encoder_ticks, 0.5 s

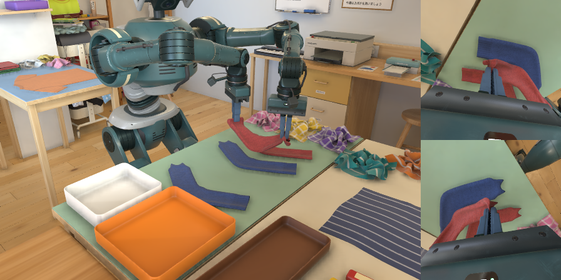R joints 103 0 -103 104 -80 75 -139, 314 80 112, -1 1 -100, -87 50 1, 3. L joints 98 20 -104 81 100 -80 -5, 515 73 111, -1 0 -100, -90 -45 1, 3. Torso joints 292. Base. Camera 1040 -816 565, -62 66 -42, 73 69 -1
3223,2049,881,3235,1143,2896,469,3,3167,2276,864,2965,3186,1132,1993,3,292,0,0,2048

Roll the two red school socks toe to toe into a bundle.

3213,2015,883,3197,1141,2898,461,0,3163,2308,863,2985,3177,1136,1991,0,293,0,0,2048
